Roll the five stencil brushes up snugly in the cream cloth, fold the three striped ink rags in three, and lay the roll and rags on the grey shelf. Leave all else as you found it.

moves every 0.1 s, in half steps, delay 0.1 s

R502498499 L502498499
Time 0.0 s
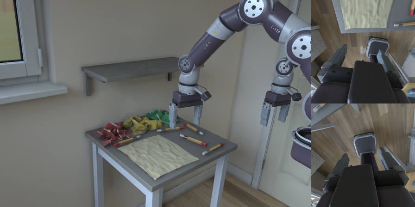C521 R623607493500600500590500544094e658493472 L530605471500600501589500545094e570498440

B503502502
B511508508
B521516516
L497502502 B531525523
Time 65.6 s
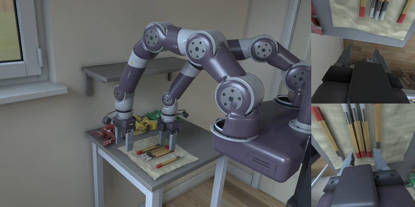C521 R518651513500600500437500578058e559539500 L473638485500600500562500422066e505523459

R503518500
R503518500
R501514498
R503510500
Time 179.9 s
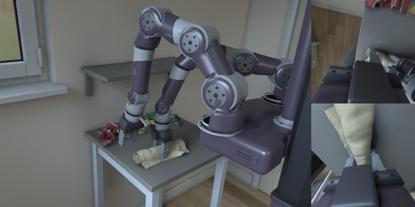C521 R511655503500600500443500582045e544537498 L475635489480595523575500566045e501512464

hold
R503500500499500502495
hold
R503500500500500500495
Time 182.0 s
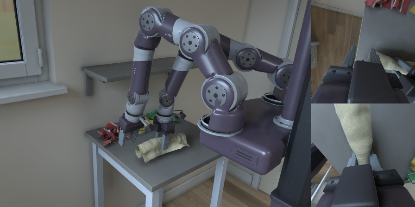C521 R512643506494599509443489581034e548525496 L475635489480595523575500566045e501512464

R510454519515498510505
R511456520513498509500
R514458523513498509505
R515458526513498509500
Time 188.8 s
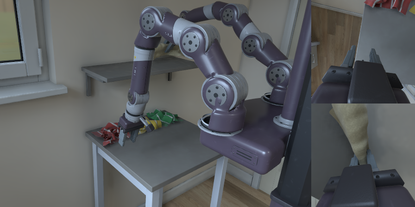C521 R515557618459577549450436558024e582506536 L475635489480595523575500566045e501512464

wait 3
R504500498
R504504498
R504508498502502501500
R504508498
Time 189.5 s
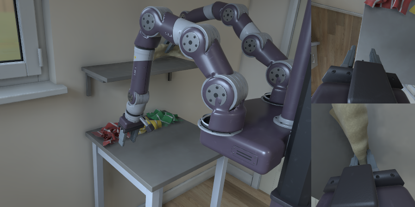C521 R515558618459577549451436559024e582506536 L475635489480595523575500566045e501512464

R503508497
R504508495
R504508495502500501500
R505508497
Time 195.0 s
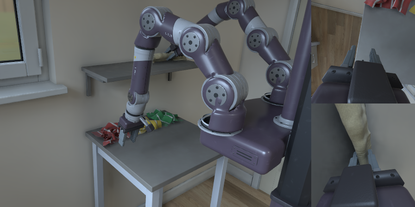C521 R518566615450562560461421547030e586499531 L475635489480595523575500566045e501512464

hold
hold
hold
R503498497499500502504
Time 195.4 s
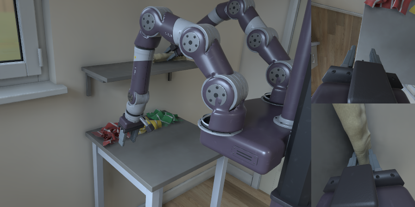C521 R518566615450561561461421547034e586499531 L475635489480595523575500566045e501512464

hold
R501498498500500500504
hold
R501500498500500500505
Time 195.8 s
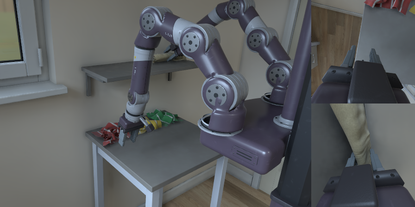C521 R518565615449561561461421547041e586499531 L475635489480595523575500566045e501512464

hold
hold
hold
R504500495498498499510
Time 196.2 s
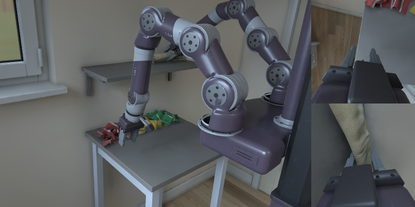C521 R518565615449561561461421547045e586499531 L475635489480595523575500566045e501512464

R505494494498498499521
R512496486
R520498477496500499509
R525494474
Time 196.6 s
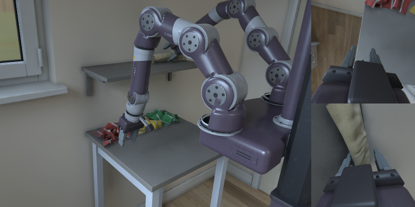C521 R518563615449560561461420546069e587496530 L475635489480595523575500566045e501512464

R528496474
R527492475498500499500
R524492476497498497500
R524494476495498496500
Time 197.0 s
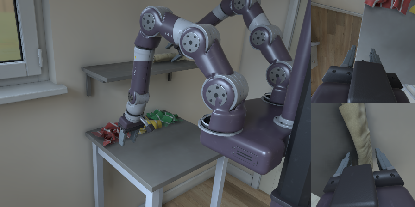C521 R523561610449562560461421548072e590492526 L475635489480595523575500566045e501512464

R524494476494500495500
R524492476494500495500
R522492477494500495500
R522490477494500495500
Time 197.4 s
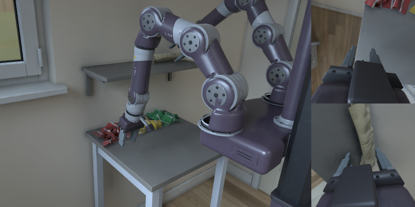C521 R527560605451566557458425550072e593489523 L475635489480595523575500566045e501512464

R521488479494500495500
R520486477494500495500
R520484477494500495500
R520482477495500496500
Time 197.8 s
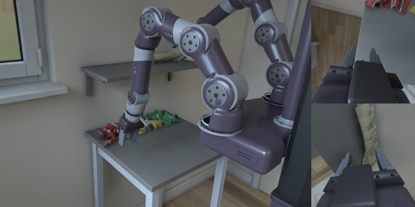C521 R531558600454570555455428553072e596486519 L475635489480595523575500566045e501512464

R521482479494500495500
R520482480494500495500
R517480480494500495500
R517480480494500495500
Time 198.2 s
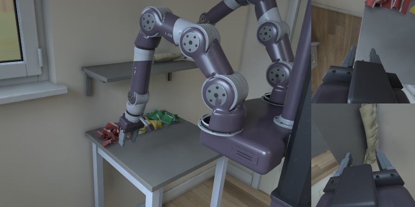C521 R535555596456573552453432556072e599483516 L475635489480595523575500566045e501512464

R516482482494500495500
R512486486
R508490491497500497500
R504494495
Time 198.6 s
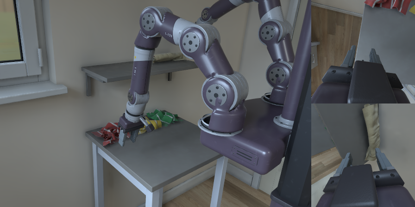C521 R537552593458576549451435558072e601482513 L475635489480595523575500566045e501512464

hold
hold
R510498485496502502500 L500498500
R520500467495504503495 L497500503502500501500
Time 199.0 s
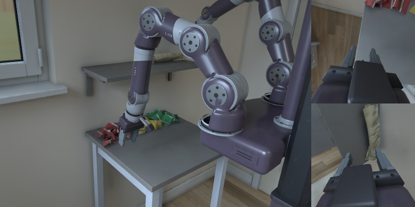C521 R538551593459577549451436559072e601481513 L475635489480595523575500566045e501512464

R531506442490506505500 L495500506503502503500
R539514425486510507495 L492502509503502503497
R537522418482514508500 L488502511503502503500
R528530421479516509496 L488502514503502503500
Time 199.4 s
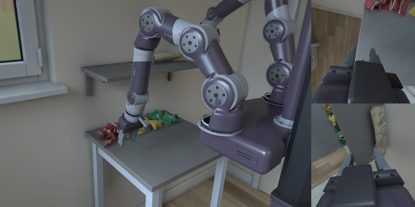C521 R544553581458579545457439567062e607477504 L473635491479595525576500565042e500514464

R515542428478516510500 L488502514503504503500
R503552436478518510496 L488504514503504503500
R494566439477520512500 L487504512505502504500
R487576441478522513497 L487504512505502504500
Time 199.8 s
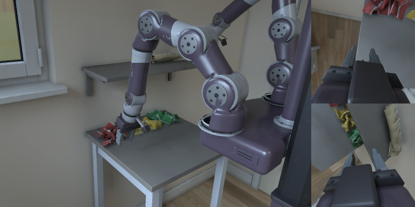C521 R546561568458581540469446578054e609477501 L471636493478594527578500563042e499515465

R485572450481520513500 L490502512503502503500
R484566457484518510500 L491500511503502503500
R483564461485516508496 L492500509503502503500
R477570459484518510500 L491502511503504503500
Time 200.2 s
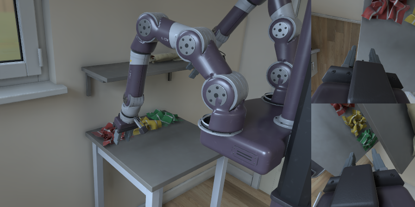C521 R542578557456583534487457589047e602481504 L468637496477592530579500562042e498517466

R471578457481520510500 L490502512503504503497
R463578460481520510500 L490502512504502501500
R455578463481520510495 L488504514504502501500
R449574464481520510500 L487504515505502504500
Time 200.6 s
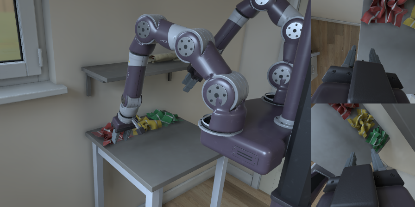C521 R535595549455584530503468595042e596495505 L466638499476592533580499560042e497519466

R446572464481518510500 L488502514505504504500
R444572467481518510500 L490502512503504503500
R442570469482516508496 L488500514503502503500
R440568472485516508500 L488502514503502503500
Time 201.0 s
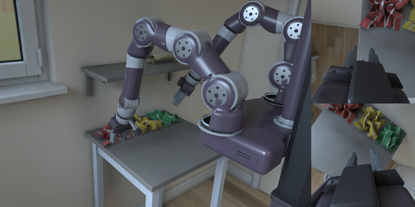C521 R524611542454586525517481597038e586509506 L463639502475590536581499558039e495521467

R439564476486514507500 L490504512503504503500
R438562480486512507500 L488502514505504504500
R435558486489512506500 L488502514505502504497
R430556492490510505500 L490502512503502503497
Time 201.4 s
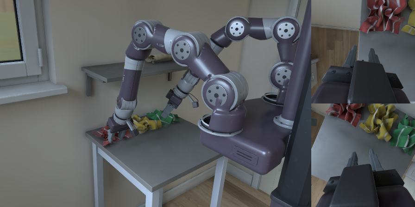C521 R511625537454586521527492596038e575522507 L460640505474589538583500557039e494523468

R425554501490510505500 L488502514503502503500
R423550507490508505500 L488502514503504503500
R430544511493506505500 L492502512503502503500
R445532508496504505500 L495498509503502503500
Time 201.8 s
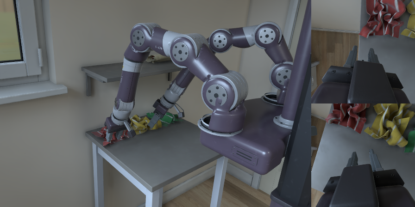C521 R496637538454587518534499594038e560533511 L457641508473587541584500555036e493525468

R466518505497502503500 L499498504
R483504504499502502500
L503498500
hold
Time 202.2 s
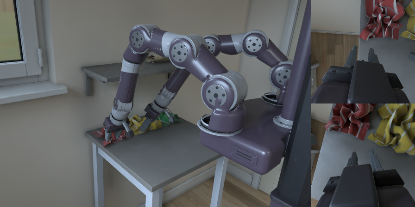C521 R490641538454587517536500593038e556535513 L456641509473587542584500554036e493526468

hold
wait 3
R502498501
hold
hold
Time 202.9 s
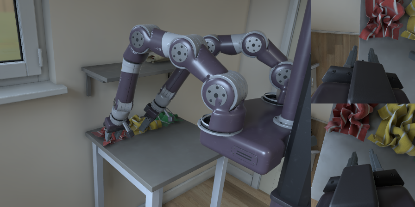C521 R489641539453587518536500593038e556536513 L456641509473587542584500554036e493526468

hold
R496498502500500500497 L499498504
R486498507 L495498512502498501500
R478500510502502501500 L491500519502496501500
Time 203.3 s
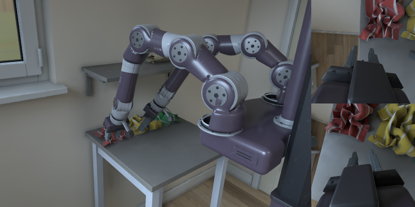C521 R488641539453587517536500593035e555535513 L456641509473587542584500555036e493526468

R473502513 L489502525500494500500
R478502510500502500500 L492502522
R490500505500502500500 L495500512
L502498501502498501500
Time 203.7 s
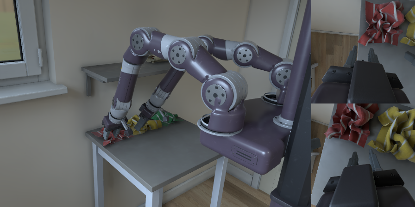C521 R483642542454587518537500593035e549536515 L453642514472587541582500557036e493528471

hold
hold
hold
L502498501
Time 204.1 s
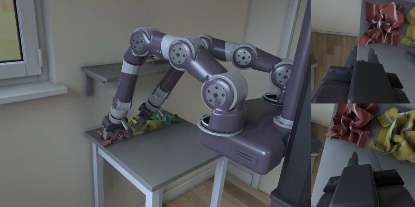C521 R483641541454587519537500593035e549536515 L453642514471586541582500558036e493528471

R503498500
hold
R501498498 L503498500500500500497
R492502503 L498502509
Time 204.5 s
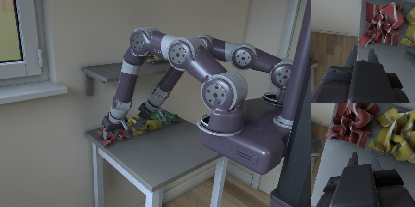C521 R483641542453586519537500593035e549536515 L453642514471586541582500558033e493529471

R479506509 L491506519500498500500
R471510515500502500497 L487512524500496500500
R470518513 L489518522500496500500
R467518514e498558499 L489520522e505536507
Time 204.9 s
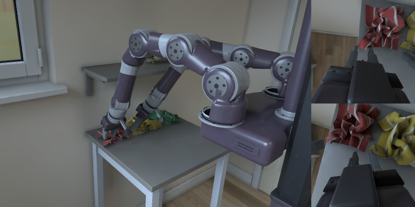C521 R478644544451585520538500592032e547541516 L451644518471587540581499559033e492531474

R471522512e501564498 L490522518500498503500e507540504
R475526510497502492500e500566500 L492526512
R475530510e500572500 L494526510
R478544510e500586500 L499528507
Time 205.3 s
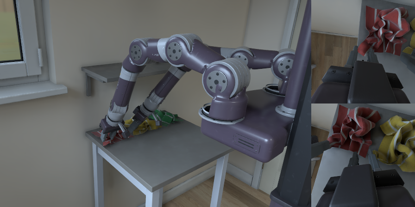C521 R475646545449583521538500592032e547545516 L448650521470586540580500560033e492539475

R475552510e500596500 L499520504500500500500
R475558510e500602500 L500512503
Re500602500
Re500602500
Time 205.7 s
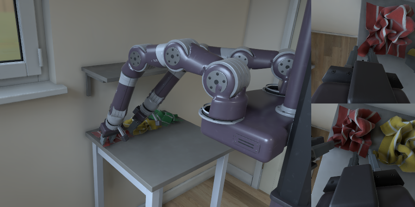C521 R475646545449583521538500592032e547545516 L448654522470587540580500560033e492543476

Re500602500
Re500602500
R506498500500500500500
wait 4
R503502497500496500500
R500506500502494501500
R496514502500488503500
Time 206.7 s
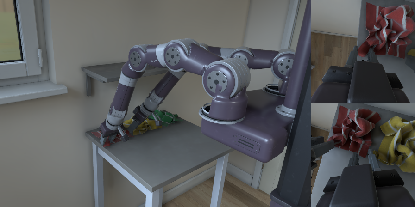C521 R475646545449583520537500593032e547546516 L448654522470586540580500560033e492543476

R494518500500484503500
R492522501500484503500
R493520502500484503500
R496516502502486501500
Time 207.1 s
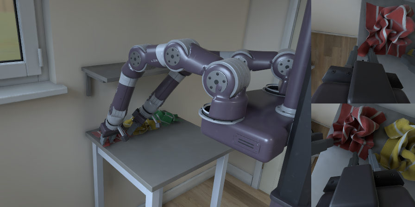C521 R473650545445582516528500596032e548552517 L448654522470586540580500560033e492543476

R499510502500490500500
hold
hold
hold
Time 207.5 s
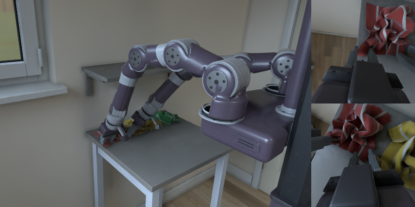C521 R472653546444582512521500598032e549557519 L448654522470586540580500560033e492543476

hold
R504498498
hold
R504500498 L504500498
R504502498 L504502498
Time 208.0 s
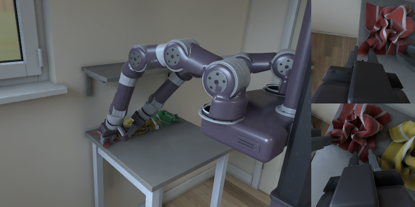C521 R471653546444582512521500598032e549557518 L448654522470586540580500560033e492543476

R504504498 L504504498
R504504498 L503504500
R504504498 L503504500
L503504500
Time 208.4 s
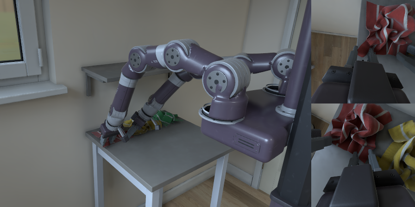C521 R471654545444582512521500598032e549559518 L448655522470586540580500560033e492544476

R506504500 L503506500
R506504500500500500497 L503504500500500500496
L504504498
L504506498
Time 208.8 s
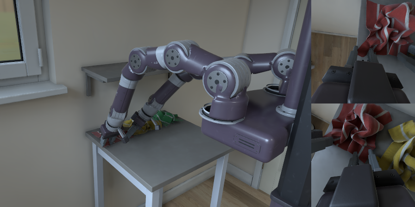C521 R471654546444582512521500598030e549559518 L448656522470586540580500560029e492545476

hold
R506506500500500500495 L504504498500500500495
hold
R506504500500500500496 L504504498498500499496
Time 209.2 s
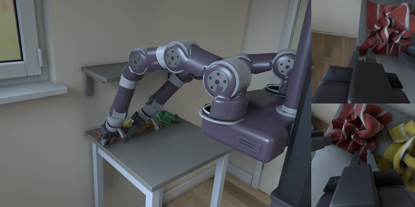C521 R471654546443582511521501598025e549559518 L448656522469586540580500560024e492545476

hold
R506504500501500498495 L506504500501500498496
hold
R507506498501500498496 L507504498500500500495
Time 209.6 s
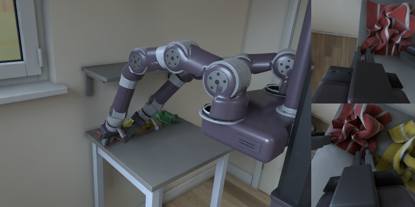C521 R471654546443582512521501598016e549559518 L448656522470586540580500560017e492545476

R507504498
R507504498500500500496 L506504500498500499497
L504504498
R506506500500500500497 L504504498500500500497
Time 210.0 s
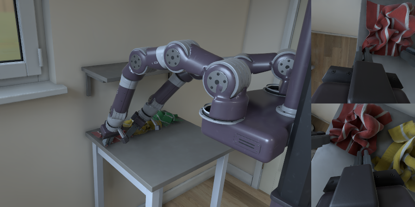C521 R471654545443582512521500598008e549559518 L448656522470586540580500560009e492545476

hold
R507504498
hold
hold
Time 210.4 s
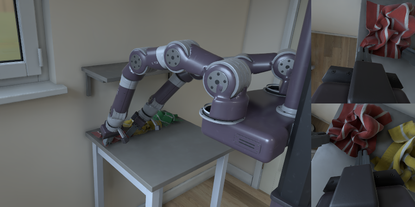C521 R471654546443581512521500598003e549559518 L448656522469586540580501560004e492545476

hold
hold
R507506498
hold
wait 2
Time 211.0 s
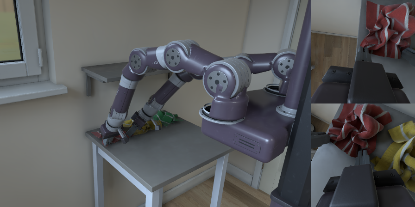C521 R471654546443581512521500598003e549559518 L448656522469586540580501560004e492545476

R507504498
hold
hold
R507506498
hold
hold
hold
R507504498
hold
hold
R507506498
hold
hold
hold
hold
hold
R507504498
hold
hold
R507506498
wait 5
R507504498
hold
hold
R507506498
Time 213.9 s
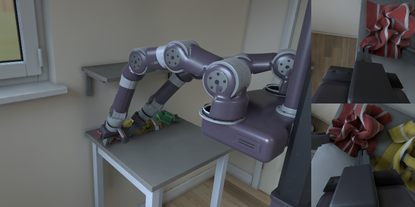C521 R471654546443581512521500598003e549559518 L448656522469586540580501560004e492545476

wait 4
R507504498
hold
R506506500
hold
hold
R507504498
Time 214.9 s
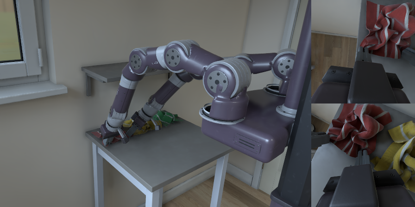C521 R471654546443581512521500598003e549559518 L448656522469586540580501560004e492545476

hold
hold
R507506498
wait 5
R508502497 L505498497
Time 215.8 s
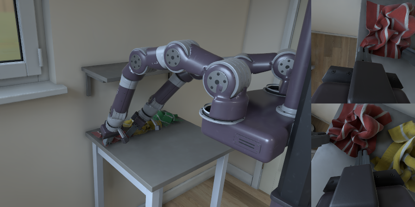C521 R471654546443581512521500598003e549559518 L448656522469586540580501560004e492545476

R511496496 L507494495
R512488495500500500500 L508486494501500498500
R515478495500500503500 L511478491503500500500
R517474493 L511472491
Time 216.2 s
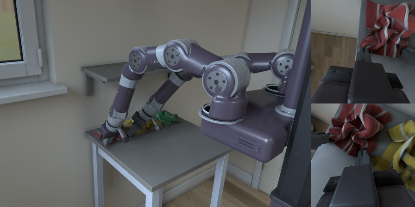C521 R472653545443582512521500598002e549555519 L448654522470586541580500560004e492542475

R519474493 L512474492503500503500
R518480494502500501500 L510480495
R514486496 L505486497
R508492497502500501500 L504492498
